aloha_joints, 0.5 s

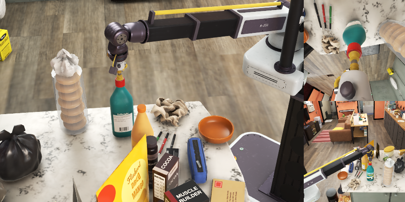R joints -71 103 182 188 0 -103 115, 313 784 262, 0 0 -100, 69 72 0, 40. Torso joints 684. Camera -714 1815 1349, 50 -59 -63, -77 -64 -1
[-1.247, 1.797, 0.182, 0.188, -0.001, -1.801, 2.014, 1.00, 0.684]

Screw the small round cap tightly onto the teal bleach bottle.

[-1.248, 1.864, 0.171, 0.177, -0.005, -1.732, 2.014, 1.00, 0.684]
